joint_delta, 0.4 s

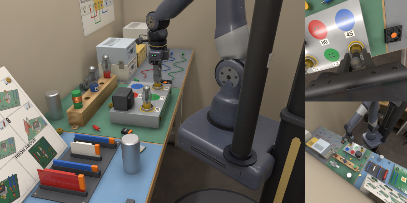R joints -3 20 110 0 50 -30, 397 20 105, 1 0 -100, 54 -84 0, 36. Torso joints 460. Base. Camera -297 705 517, 64 -60 -48, -69 -72 -2

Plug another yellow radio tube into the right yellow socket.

R501499499500503500514
